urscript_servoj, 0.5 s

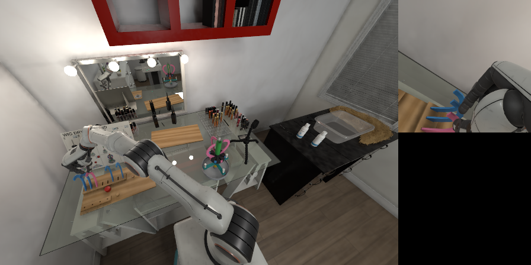R joints -39 64 46 28 55 -86, 630 619 169, 3 10 -99, 6 99 10, 2, tips 21 50 176, 22 84 178, 9 62 105, -14 57 94, -30 55 84. Torso joints 559. Base. Camera 19 131 873, 68 -25 -69, -34 -94 0
servoj([-0.6742, 1.1087, 0.7967, 0.4859, 0.9527, -1.5010])
rq_move(252)
set_thumb([0.021, 0.050, 0.176])
set_index([0.022, 0.084, 0.178])
set_middle([0.009, 0.062, 0.105])
set_ring([-0.014, 0.057, 0.094])
set_little([-0.030, 0.055, 0.084])
set_torso([0.559])
set_base([0.000, 0.000, 0.0000])

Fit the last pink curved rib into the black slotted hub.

servoj([-0.6749, 1.1259, 0.8063, 0.5118, 0.9356, -1.5177])
rq_move(251)
set_ring([-0.014, 0.057, 0.093])
